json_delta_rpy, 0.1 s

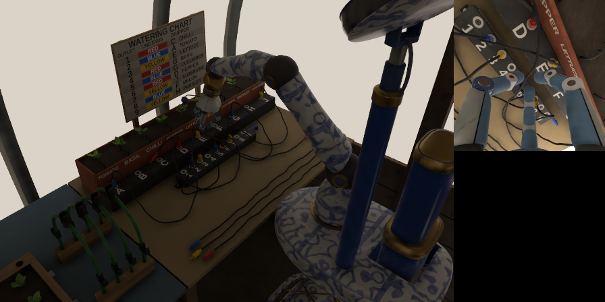R 629 22 156, 21 11 -97, 48 -87 0, 18, tips 0 -18 146, 15 9 145, -14 8 146. Base. Camera -322 887 1037, 55 -57 -62, -73 -68 -1

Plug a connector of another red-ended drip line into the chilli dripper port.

{"arm": {"position": {"x": 1.7, "y": 0.9, "z": -5.6}, "grip": 0.00, "thumb": {"thumb_x": 0.0, "thumb_y": 5.3, "thumb_z": -2.7}, "index": {"index_x": -6.0, "index_y": -3.7, "index_z": -4.3}, "middle": {"middle_x": 6.4, "middle_y": -3.5, "middle_z": -4.3}}}
